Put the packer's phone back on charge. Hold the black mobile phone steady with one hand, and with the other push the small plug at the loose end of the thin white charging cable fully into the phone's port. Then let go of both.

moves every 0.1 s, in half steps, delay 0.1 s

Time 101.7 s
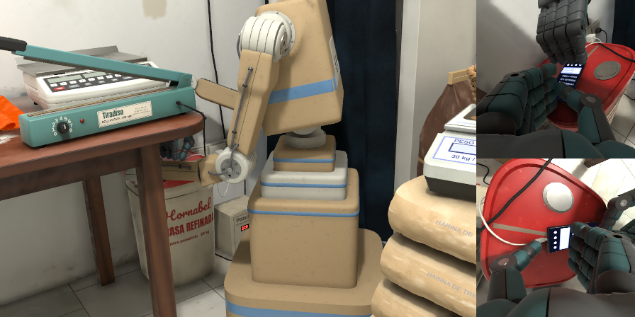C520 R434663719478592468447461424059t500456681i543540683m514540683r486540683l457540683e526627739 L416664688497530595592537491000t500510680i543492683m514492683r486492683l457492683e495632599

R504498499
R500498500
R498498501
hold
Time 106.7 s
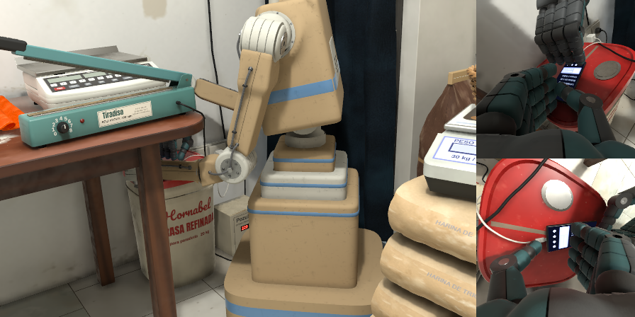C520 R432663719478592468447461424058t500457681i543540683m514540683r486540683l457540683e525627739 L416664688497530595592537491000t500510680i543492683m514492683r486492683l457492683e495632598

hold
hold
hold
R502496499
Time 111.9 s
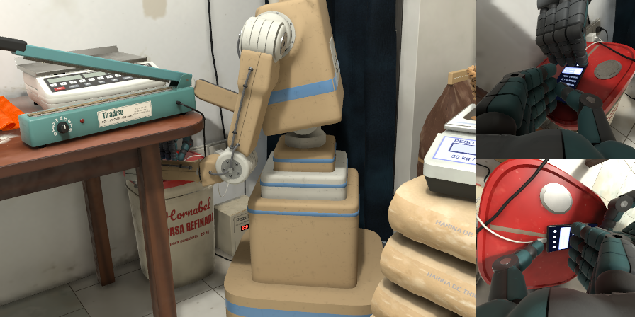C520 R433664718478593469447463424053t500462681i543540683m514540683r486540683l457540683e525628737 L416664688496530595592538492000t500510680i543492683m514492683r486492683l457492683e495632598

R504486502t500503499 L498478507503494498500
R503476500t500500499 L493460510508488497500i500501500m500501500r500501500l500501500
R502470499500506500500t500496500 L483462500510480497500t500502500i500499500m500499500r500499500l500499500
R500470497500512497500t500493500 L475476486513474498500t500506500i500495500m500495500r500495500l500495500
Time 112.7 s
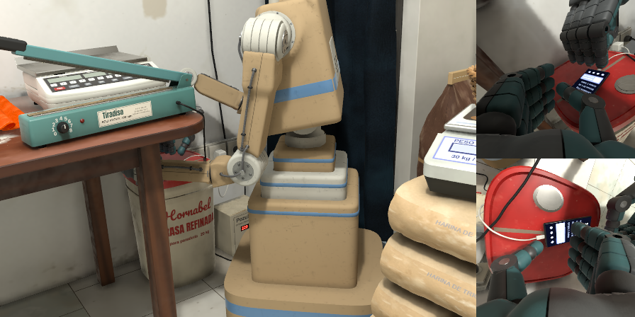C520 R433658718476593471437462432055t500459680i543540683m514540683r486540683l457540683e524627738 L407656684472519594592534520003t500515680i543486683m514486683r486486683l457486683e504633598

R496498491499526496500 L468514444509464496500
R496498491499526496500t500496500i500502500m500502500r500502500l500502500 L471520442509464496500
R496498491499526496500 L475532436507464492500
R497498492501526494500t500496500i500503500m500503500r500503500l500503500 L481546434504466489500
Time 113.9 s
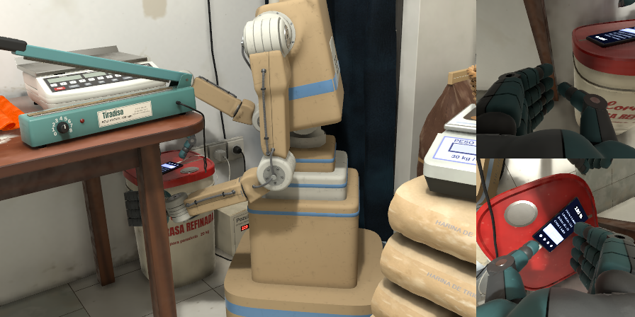C520 R430658713474595486406471481070t500451680i543546683m514546683r486546683l457546683e520632720 L410690656437529573577509563008t500518680i543485684m514485684r486485684l457485684e524635591

R497498492500526497500t500497500i500503500m500503500r500503500l500503500 L587520450503510488500
R496498491500526497500t500497500 L579518436500506490500
R496498491501524494500t500496500i500503500m500503500r500503500l500503500 L573516428498504491500
R497498492501524494500t500497500 L569514421498502491500
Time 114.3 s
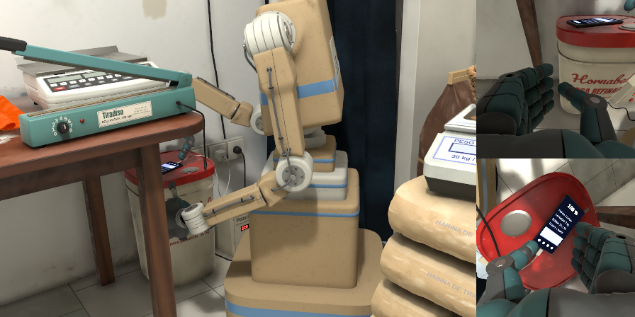C520 R429658711474596490403474501075t500449680i543549683m514549683r486549683l457549683e518632714 L429696646445533577581500558008t500518680i543485684m514485684r486485684l457485684e536633583

R497498492499526496500t500496500i500503500m500503500r500503500l500503500 L567508420496500491500
R497498492499526496500 L570504420494498492500
R496496491499526496500t500496500i500503500m500503500r500503500l500503500 L568500424495498494500
R495498494500526497500 L571498422494498492500
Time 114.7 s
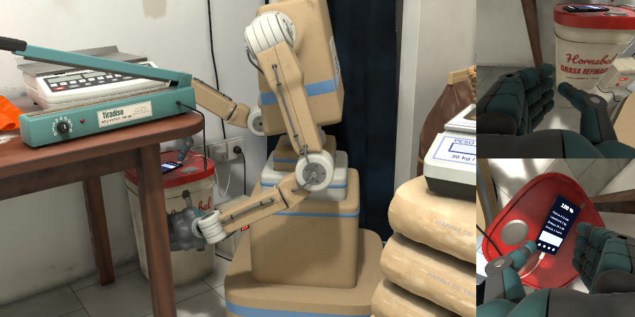C520 R428659710477597494404478520080t500445680i543552683m514552683r486552683l457552683e515631709 L444698628448539576581496558008t500518680i543485684m514485684r486485684l457485684e549629572

R495500494500526497500t500496500i500503500m500503500r500503500l500503500 L573494423494500492500
R497500492501526494500 L574490425492500493500
R496504491500526493500t500498500i500502500m500502500r500502500l500502500 L576482431494500492500
R495508494500524493500 L578478437494500492500t500503500i500497500m500497500r500497500l500497500
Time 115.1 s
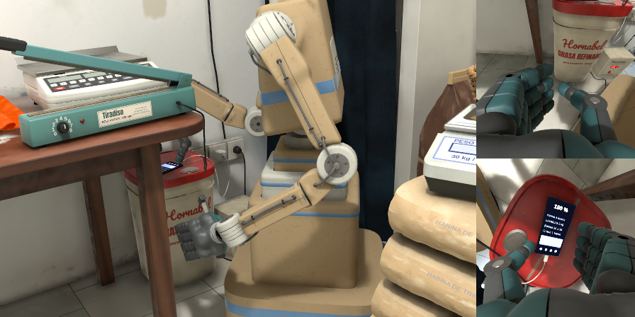C520 R427659708480598499410482539086t500442680i543554683m514554683r486554683l457554683e513631704 L460698611450546573581494559008t500518680i543485684m514485684r486485684l457485684e561620560

R498512497500522493500 L575476444494502492500t500508500i500492500m500492500r500492500l500492500
R496510495499520496500 L568476454496502491500t500514500i500486500m500486500r500486500l500486500
R498508497499518496500 L556476465497502492500t500518500i500483500m500483500r500483500l500483500
R499504498500514497500 L546480475499502496500t500516500i500486500m500486500r500486500l500486500
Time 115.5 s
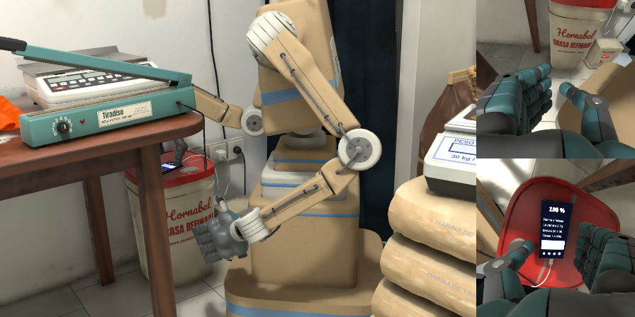C520 R426662707485599502417487554087t500442680i543555683m514555683r486555683l457555683e509630701 L477693599454553571581491559019t500523680i543478684m514478684r486478684l457478684e573608550

R499502498500508497500 L535484484499502496500i500491500m500491500r500491500l500491500
R499502498499506498500 L524486489
L512490493
hold
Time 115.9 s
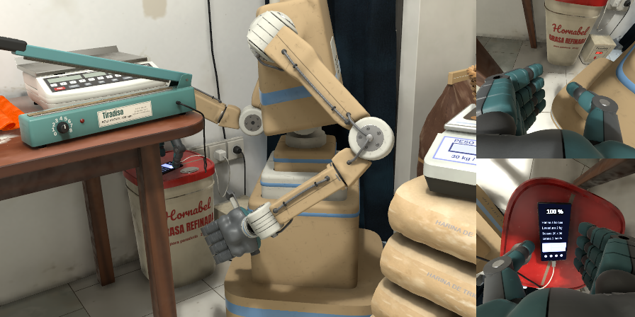C520 R425663706488599502421489561087t500442680i543555683m514555683r486555683l457555683e508629701 L484690595456555571581489558047t500538681i543465684m514465684r486465684l457465684e577601546

hold
L501498502
L501498502
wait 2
R502498503 L501500502
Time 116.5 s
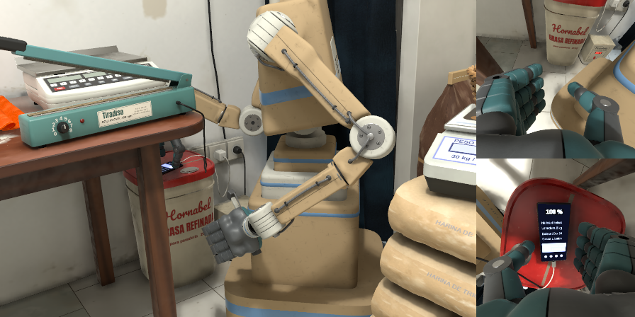C520 R425663706488599502421489561087t500442680i543555683m514555683r486555683l457555683e508629701 L485689594456555571581489558049t500539681i543464684m514464684r486464684l457464684e577601545

hold
hold
hold
R501502502500500497500
R500506503500500493500
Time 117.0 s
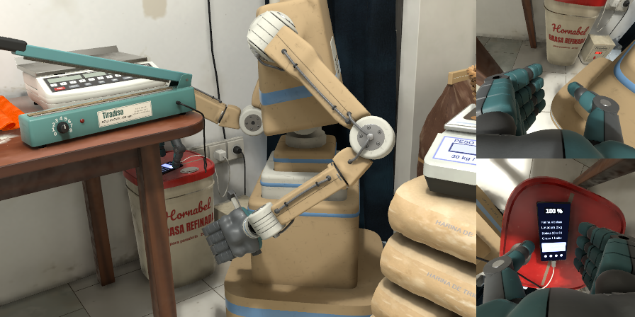C520 R425663707488599502421489561087t500442680i543555683m514555683r486555683l457555683e508629701 L485690594456555571581489558049t500539681i543464684m514464684r486464684l457464684e577601546

R500510503497500490500
R500514503496500488500
R500514503499500488500
R501510502498500491500t500503500i500497500m500497500r500497500l500497500
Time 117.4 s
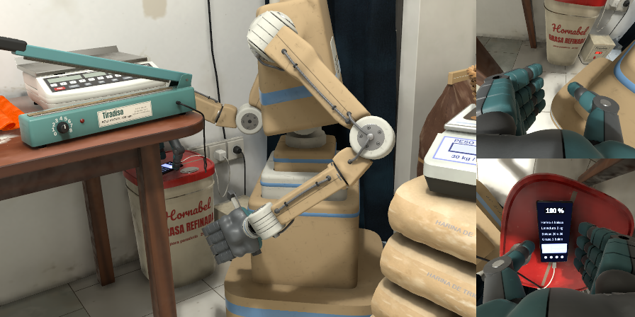C520 R425666707495600501421496561087t500442680i543555683m514555683r486555683l457555683e505628704 L485690594456555571581489558049t500539681i543464684m514464684r486464684l457464684e577601546

R503506500t500505500i500498500m500498500r500498500l500498500
R502502499499500498500t500502500i500498500m500498500r500498500l500498500
R503500498t500502500i500499500m500499500r500499500l500499500
Rt500511499i500495500m500495500r500495500l500495500
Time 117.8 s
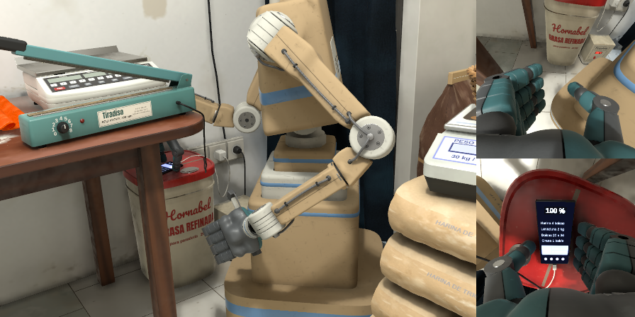C520 R425668707500600500421500561083t500444680i543553683m514553683r486553683l457553683e503627705 L485690594456555571581489558049t500539681i543464684m514464684r486464684l457464684e577601546

R504498499t500502500i500498500m500498500r500498500l500498500
Rt500505500i500495500m500495500r500495500l500495500
Rt500502500i500495500m500495500r500495500l500495500
Rt500508500i500497500m500497500r500497500l500497500
